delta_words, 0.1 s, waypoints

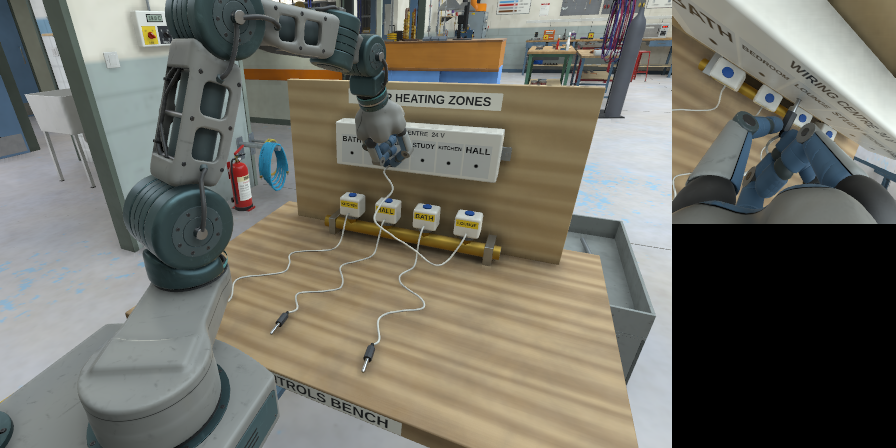R 118 274 861, 29 88 38, 79 0 -61, 3, tips 0 -15 158, -23 0 96, 0 7 152, 16 0 128. Base. Camera 516, -1 45 89, 100 3 0

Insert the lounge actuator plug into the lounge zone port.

R right 5 away 12 tipaway 0 close 3t500513493i499500502m500480486r502500498 B500500500
